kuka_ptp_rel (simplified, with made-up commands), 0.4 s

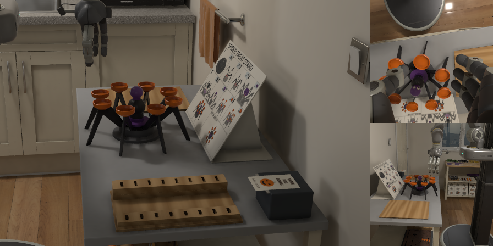R joints -11 18 6 141 -11 24 -62, 384 97 250, 0 0 -100, 23 97 0, 90, tips 0 -57 176, 30 56 178, 0 55 178, -30 56 178. Torso joints 918. Base. Camera 263 -1825 781, 20 91 -37, 98 -21 3

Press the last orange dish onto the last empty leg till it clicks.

END
